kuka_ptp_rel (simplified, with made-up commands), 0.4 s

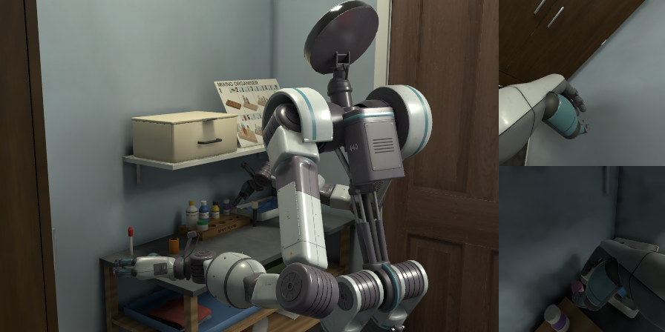R joints 56 20 -41 84 3 -62 99, 906 -72 85, 44 46 -77, 73 -68 1, 26, tips 21 26 153, 22 90 154, 9 54 93. L joints -27 15 22 126 -62 -52 172, 332 614 98, 91 38 -18, 37 -93 -9, 22, tips 21 -37 154, 30 -80 155, 6 -79 155. Torso joints 511. Base. Camera -1296 1068 718, 86 -47 -19, -48 -88 0

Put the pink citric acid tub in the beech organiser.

R: PTP_REL {A1 0.24, A2 -0.90, A3 -0.13, A4 -1.76, A5 -0.56, A6 1.00, A7 0.09}
R: GRIP(26.5)
L: GRIP(22.2)
